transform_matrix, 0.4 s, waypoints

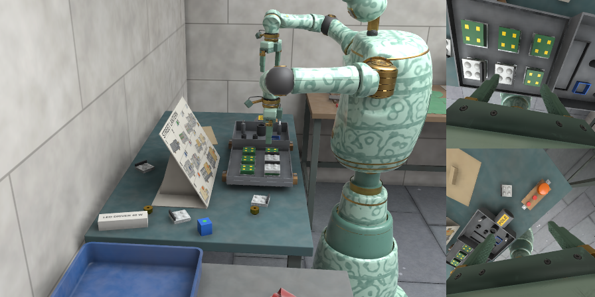R 419 -397 309, 1 0 -100, -50 -87 -1, 110. L 389 53 145, 1 0 -100, 0 -100 0, 86. Base. Camera 312 1720 792, 14 -91 -39, -99 -15 0
right matrix: 0.866 -0.499 0.010 0.419 -0.500 -0.866 0.002 -0.397 0.007 -0.006 -1.000 0.309; gripper: 0.110
left matrix: 1.000 0.003 0.005 0.389 0.003 -1.000 -0.004 0.053 0.005 0.004 -1.000 0.145; gripper: 0.086
base: 0.000 0.000 0.000

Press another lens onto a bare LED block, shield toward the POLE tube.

right matrix: 0.867 -0.498 0.009 0.419 -0.498 -0.867 0.000 -0.398 0.008 -0.005 -1.000 0.309
left matrix: 1.000 -0.007 -0.005 0.389 -0.007 -1.000 -0.006 0.052 -0.005 0.006 -1.000 0.145
base: 0.010 -0.097 -0.063
